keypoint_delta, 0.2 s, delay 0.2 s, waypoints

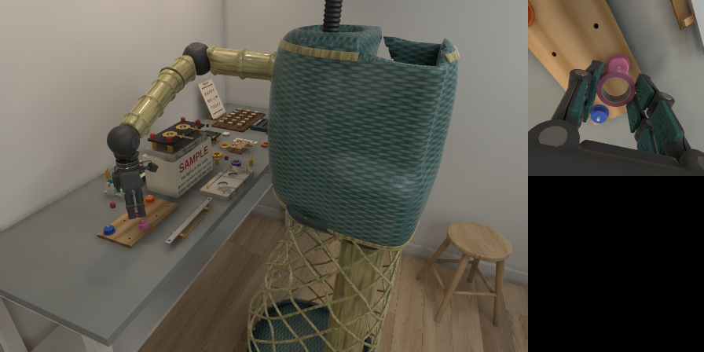R -392 637 923, 0 100 0, 35 0 -94, 42. Base. Camera 1575, 1 49 87, 100 -2 0

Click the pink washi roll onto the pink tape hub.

R510529504504500489496500510 B500500500
